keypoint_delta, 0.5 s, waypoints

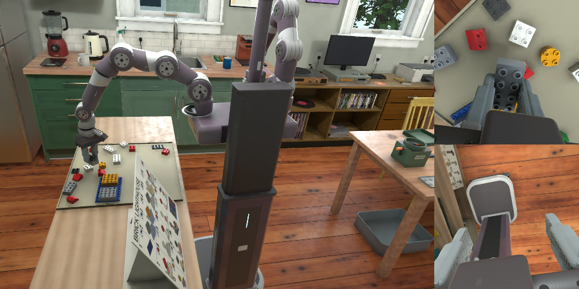R 238 563 1558, 0 100 0, 96 0 28, 94. L -488 764 1140, -1 100 0, 59 1 81, 30. Base. Camera 866, 4 50 87, 100 -8 0

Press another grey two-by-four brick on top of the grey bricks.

R500500500 L575490414472501478529501520 B500500500
